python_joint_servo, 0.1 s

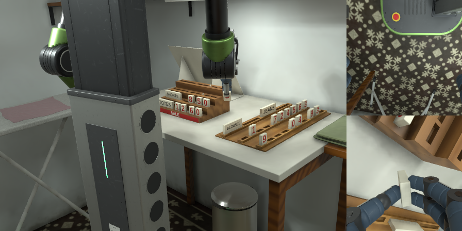R joints -25 8 92 -1 -112 -2, 516 -21 988, 43 20 -88, 79 40 48, 5, tips 0 -11 144, 12 12 146, -12 12 146. L joints -4 -34 89 -1 -93 -1, 92 221 773, 2 0 -100, -100 9 -3, 126, tips 0 75 145, 12 -74 147, -12 -74 147. Torso joints 816. Base. Camera -772 -704 1398, 75 57 -33, 59 -81 -7
right.servo_j([-0.435, 0.145, 1.611, -0.021, -1.958, -0.030])
right.gripper.move(0.005)
right.move_thumb(0.000, -0.011, 0.144)
right.move_index(0.012, 0.012, 0.146)
right.move_middle(-0.012, 0.012, 0.146)
left.servo_j([-0.071, -0.601, 1.553, -0.012, -1.624, -0.019])
left.gripper.move(0.126)
left.move_thumb(0.000, 0.075, 0.145)
left.move_index(0.012, -0.074, 0.147)
left.move_middle(-0.012, -0.074, 0.147)
torso.move(0.816)
base.move(0.000, 0.000, 0.000)

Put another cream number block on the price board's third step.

right.servo_j([-0.479, 0.237, 1.517, 0.111, -1.949, 0.244])
right.gripper.move(0.000)
right.move_thumb(0.000, 0.017, 0.128)
right.move_index(0.012, -0.011, 0.135)
right.move_middle(-0.012, -0.012, 0.135)
